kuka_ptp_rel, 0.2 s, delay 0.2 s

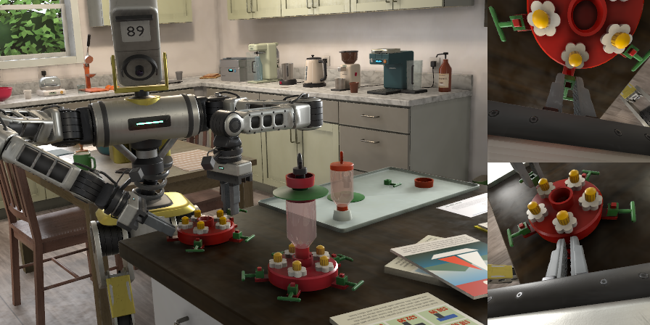R joints 107 46 -130 114 -26 14 -71, 425 -42 32, 17 81 -57, 98 -20 0, 7. L joints 92 37 -88 108 -87 93 5, 410 118 53, 0 0 -100, -92 -40 0, 15. Torso joints 404. Base. Camera 1742 -346 486, -91 34 -22, 36 93 -5

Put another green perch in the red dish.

R: GRIP(0.5)
L: PTP_REL {A1 -0.02, A2 0.23, A3 -0.01, A4 0.28, A5 -0.01, A6 -0.03, A7 0.05}
L: GRIP(6.8)
